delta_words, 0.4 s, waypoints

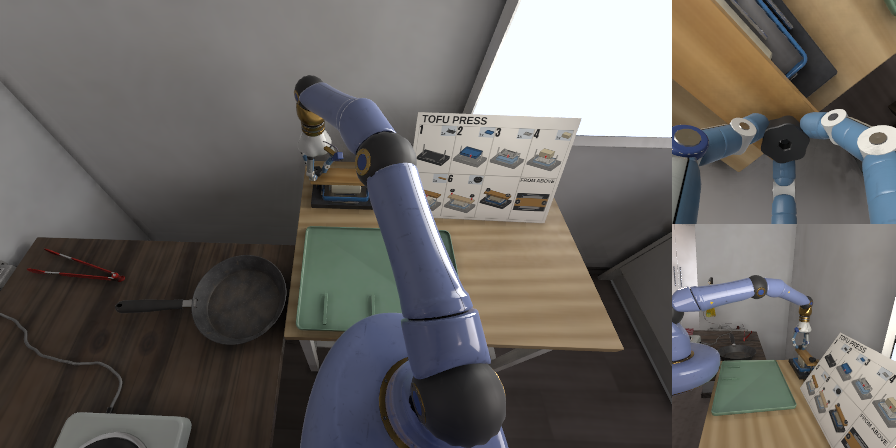R -58 669 647, 0 100 0, -97 0 -26, 27, tips 0 -21 146, 19 11 146, -19 11 146. Base. Camera 774, 0 83 56, 100 0 0

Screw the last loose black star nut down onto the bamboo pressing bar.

R left 1 up 1 cw 19 close 15t500516493i480488489m518489490 B500500500
